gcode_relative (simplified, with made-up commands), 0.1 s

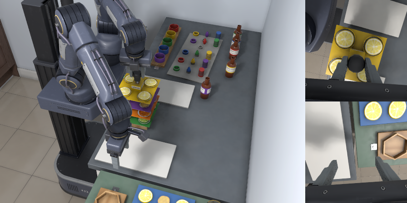R 368 -472 980, 0 0 -100, 0 -100 0, 80. L 329 -173 1099, -4 24 -97, 99 17 0, 34. Camera 642 -1069 1876, -19 69 -70, 96 28 2

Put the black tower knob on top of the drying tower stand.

T2 G91 G1 X-0.2 Y-0.2 Z-3.4 A0.0 B0.0 C0.0 S24.8
